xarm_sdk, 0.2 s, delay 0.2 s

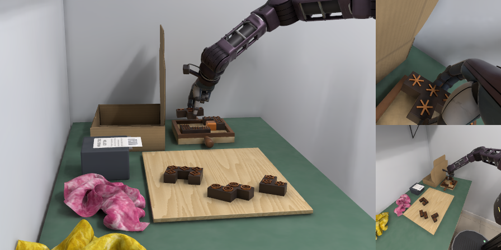R 521 -446 852, 20 1 -98, 1 -100 -1, 50, tips 13 7 105, 20 69 105, 5 69 106, -8 36 47, -18 35 43. Base. Camera 749 1040 1224, -14 -95 -27, -99 14 1
arm.set_servo_cartesian([520.9, -446.2, 852.0, -179.5, -11.6, 0.3])
arm.set_gripper_position(528)
arm.move_thumb(13.4, 6.7, 104.6)
arm.move_index(20.2, 69.3, 105.1)
arm.move_middle(5.1, 69.4, 105.5)
arm.move_ring(-8.1, 35.6, 47.0)
arm.move_little(-18.2, 34.7, 42.6)
base.move(0.0, 0.0, 0.0)

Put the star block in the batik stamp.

arm.set_servo_cartesian([521.1, -445.5, 840.3, -180.1, -14.1, 0.4])
arm.set_gripper_position(372)
arm.move_thumb(14.7, 26.9, 102.5)
arm.move_index(18.9, 59.1, 104.3)
arm.move_middle(5.5, 60.8, 103.3)
arm.move_ring(-8.2, 35.3, 47.2)
arm.move_little(-18.0, 34.7, 42.6)
base.move(0.0, -0.2, 0.0)
